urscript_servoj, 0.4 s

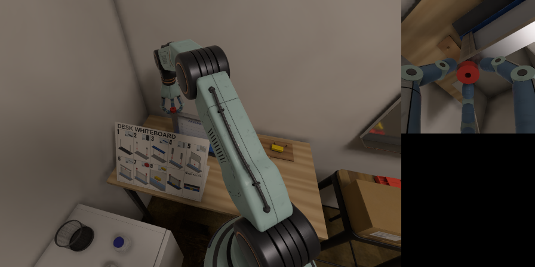R joints 16 49 61 1 65 -164, 618 -181 232, 0 0 -100, -84 54 1, 37, tips 0 -26 146, 23 14 147, -23 13 147. Torso joints 315. Base. Camera 28 158 805, 50 -44 -75, -66 -75 0
servoj([0.2842, 0.8595, 1.0659, 0.0260, 1.1431, -2.8670])
rq_move(189)
set_thumb([0.000, -0.026, 0.146])
set_index([0.023, 0.014, 0.147])
set_middle([-0.023, 0.013, 0.147])
set_torso([0.315])
set_base([0.000, 0.000, 0.0000])

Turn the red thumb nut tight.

servoj([0.2846, 0.8628, 1.0602, 0.0258, 1.1455, -2.8832])
rq_move(205)
set_thumb([0.000, -0.022, 0.146])
set_index([0.019, 0.011, 0.147])
set_middle([-0.018, 0.010, 0.147])
